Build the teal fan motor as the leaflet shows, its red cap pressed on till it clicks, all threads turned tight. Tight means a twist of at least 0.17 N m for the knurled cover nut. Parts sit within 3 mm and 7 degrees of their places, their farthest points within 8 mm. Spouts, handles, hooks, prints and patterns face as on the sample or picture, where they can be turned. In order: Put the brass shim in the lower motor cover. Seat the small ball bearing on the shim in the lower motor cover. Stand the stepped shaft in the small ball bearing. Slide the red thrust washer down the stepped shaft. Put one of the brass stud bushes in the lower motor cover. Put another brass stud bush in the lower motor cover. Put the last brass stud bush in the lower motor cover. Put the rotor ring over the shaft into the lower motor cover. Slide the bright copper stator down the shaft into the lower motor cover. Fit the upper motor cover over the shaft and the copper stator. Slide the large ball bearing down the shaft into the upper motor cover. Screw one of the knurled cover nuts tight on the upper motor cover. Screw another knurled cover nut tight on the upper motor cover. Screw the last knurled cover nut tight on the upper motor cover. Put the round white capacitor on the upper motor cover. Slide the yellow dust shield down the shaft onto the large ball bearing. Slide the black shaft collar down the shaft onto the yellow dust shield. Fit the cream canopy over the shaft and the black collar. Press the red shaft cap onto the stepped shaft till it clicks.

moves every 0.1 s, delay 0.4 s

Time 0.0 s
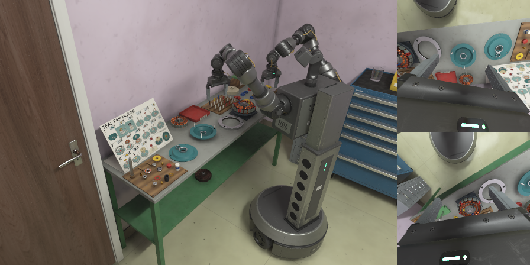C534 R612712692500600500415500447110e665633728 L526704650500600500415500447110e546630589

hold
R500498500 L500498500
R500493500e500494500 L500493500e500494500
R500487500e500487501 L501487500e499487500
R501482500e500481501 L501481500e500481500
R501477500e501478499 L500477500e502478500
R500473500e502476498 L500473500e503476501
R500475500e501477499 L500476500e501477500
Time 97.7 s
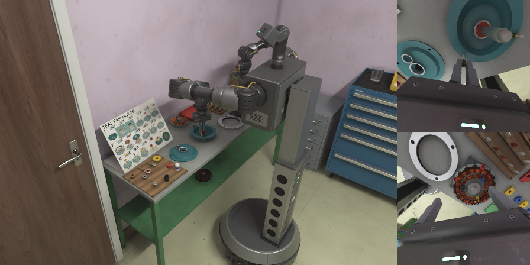C534 R576740734500600500481500598110e627645755 L504765651500600500596500527011e472670606

L499510501
L500513500
L500513500
L500514500
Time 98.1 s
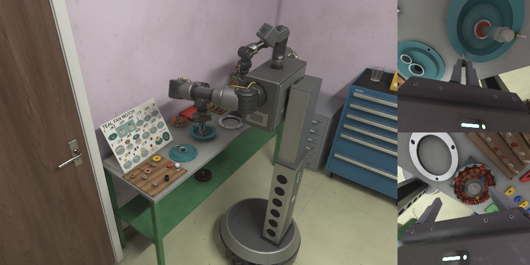C534 R576740734500600500481500598110e627645755 L504765651500600500596500527011e473671606

L500514500
L500513500
L500510499
L500506500
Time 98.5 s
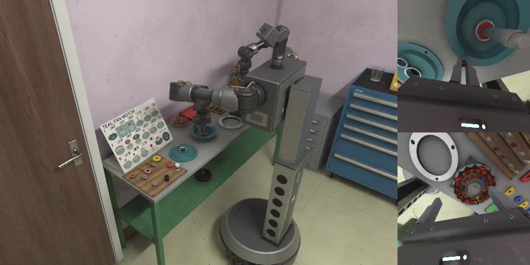C534 R576740734500600500481500598110e627645755 L503771651500600500596500527011e473674606

hold
hold
hold
L500500500500500500512
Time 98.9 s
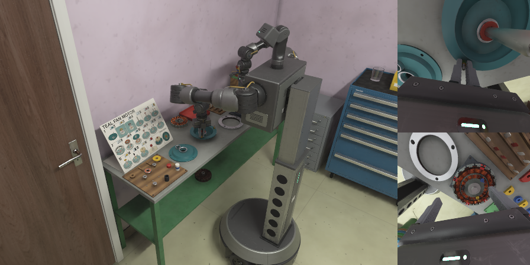C534 R576740734500600500481500598110e627645755 L503776651500600500596500527011e474678606

hold
hold
hold
hold
hold
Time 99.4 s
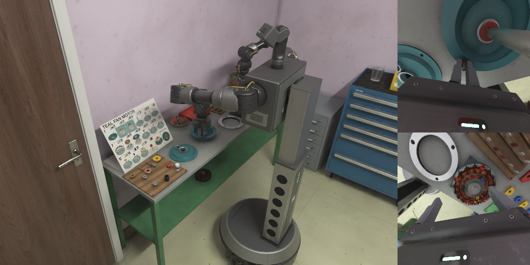C534 R576740734500600500481500598110e627645755 L503776651500600500596500527018e474678606

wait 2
R500493500 L500493500
R500487499 L500485499
R498485494 L499473498
R497488488500499500460 L496465495500499500500
R494500479500497500460 L489466487500497500500e489469487
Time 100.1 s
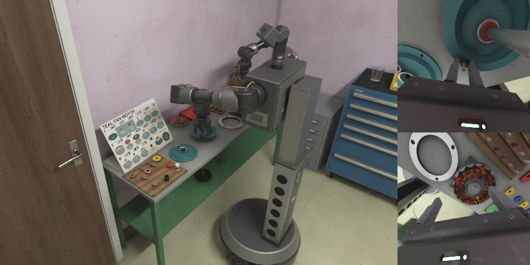C534 R576740734500600500481500598110e627645755 L503776651500600500596500527023e474678606

R492513471500496500460 L481472478500495499500e485465477
R490522466500496500460 L473482470500493499500e484475467
R488526462500496500460 L468490465500493500500e483487460
R488528460500495500465 L467496462499492500500e482494455
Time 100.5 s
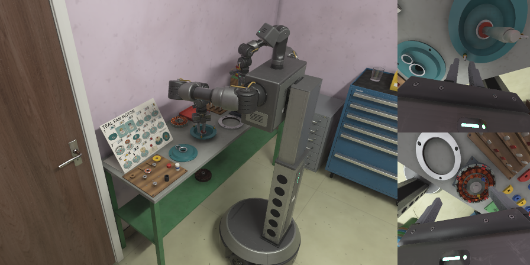C534 R575735729500600500479500598106e624642754 L501762648499600500596501529023e471668603

R488527459500495500500 L467495463500492500500e486495455
R489527460500495500500 L468495463500492500500e488493454
R490528460499495500500 L468496463499492500500
R490531463499495500500 L467495463499492500500
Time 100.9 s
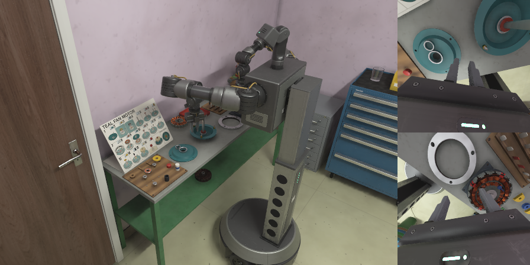C534 R571745715500600500474500597063e612646753 L491757636500600500593500537023e465661591

R491534468500496500500 L468495464500492500500
R493537476500497500500 L470496465500493500500
R496536485 L474496469500494500500
R498528493 L481497478500496500500
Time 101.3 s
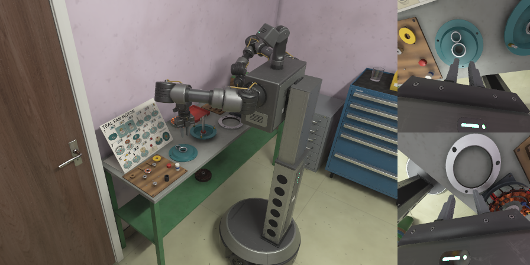C534 R566757698500600500467500594042e591656747 L477755620500600500587500548023e460658571

R500518498500500501500 L488498487500497500500
R501509500 L494499494
hold
hold
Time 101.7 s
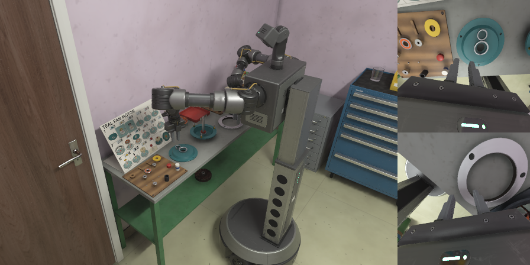C534 R563773689501600500463500593042e578673740 L464753605500600500582499557023e459657551

hold
R500505500e499501500
R500510500
R500516500
R500518500
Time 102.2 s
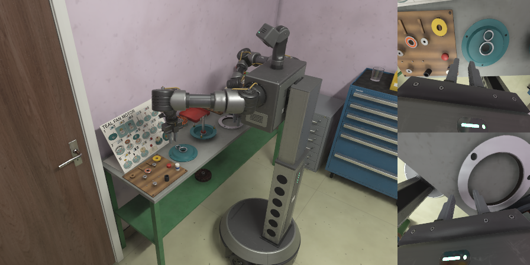C534 R563775689500600500463500593042e579676739 L462753603500600500581499558023e459657549

R501516500
R501512500
R501507500
R500502500
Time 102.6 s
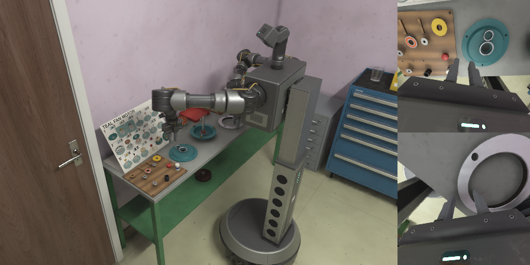C534 R563779689500600500463500593042e578678739 L462753603500600500581500558023e459657549

hold
R500500500500499500473
hold
hold
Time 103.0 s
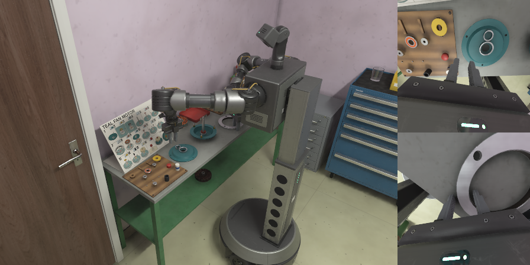C534 R564785689500600500463500593042e579683738 L462753603500600500581500558023e459657549

hold
hold
hold
hold
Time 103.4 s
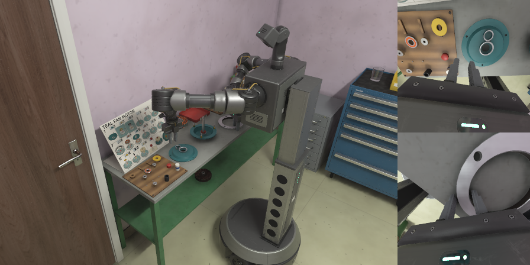C534 R563785689500600500463500593024e579683738 L462753603500600500581500558023e459657549

hold
R500494499
R500487499
R500476501
R500466501
R499455500502500501500 L501499499
R499449500e492453499
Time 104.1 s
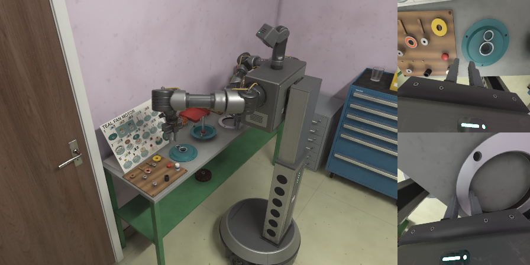C534 R564784688501600499463501593024e579683738 L462753603500600500581500558023e459657549

R499447500
R499449499
R494454496
R487462492502497501500
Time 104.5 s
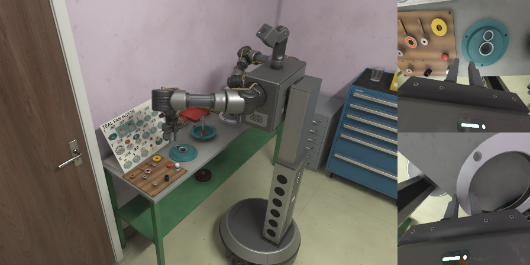C534 R564769688501600499463502593024e579672740 L462753604500600500581500558023e459657549

R477473484502492501500
R468482478502487501500e471483474
R462490474502485501500e467489470
R459494472502486501500e466493467
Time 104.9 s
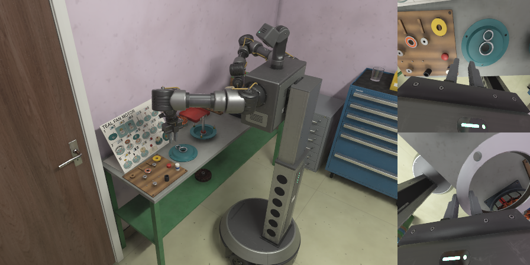C534 R562749687501600499463501593024e578653740 L462752604500600500581500558023e459657549

R459495471502486502500e467495464
R459496471502486503500e469496463
R460500472502485503500e471500462
R462507474502485502500e473506463
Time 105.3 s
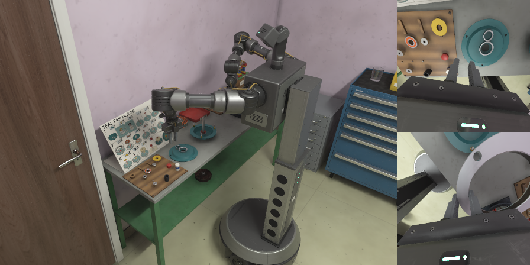C534 R546743676501600499444501583024e565646727 L462753603500600500581500558023e459657549

R469518479502489502500e477515468
R476526484502493503500e482520475
R485530490e487523482
R493528496e492523488
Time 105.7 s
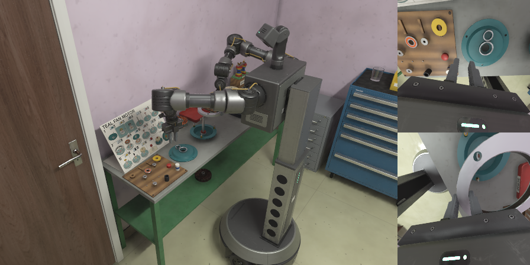C534 R529744664501600500426500568024e553647712 L462753603500600500581500558023e459657549

R498522499e496516495
R500513500
R500505501
hold
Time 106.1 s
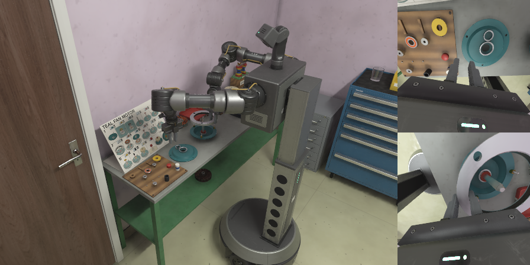C534 R522755658500600501422500562024e547654705 L462753603500600500581500558023e459657549

hold
hold
R500497500502500502500
R500498500
